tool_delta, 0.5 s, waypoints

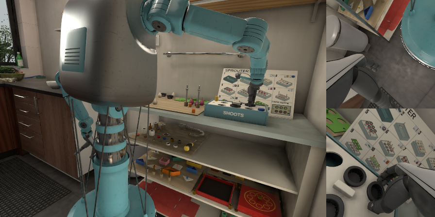R 488 168 919, -1 100 0, 53 0 84, 54, tips 15 12 124, 24 80 125, 6 80 125. L -483 563 992, -47 83 -31, -52 -54 -66, 96, tips 15 12 123, 21 -106 124, 4 -106 125. Base. Camera 1007, 1 23 97, 100 -4 0

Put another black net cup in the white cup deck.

R505499451500500499503t500499500i500502500m500501500 L500500500 B500500500
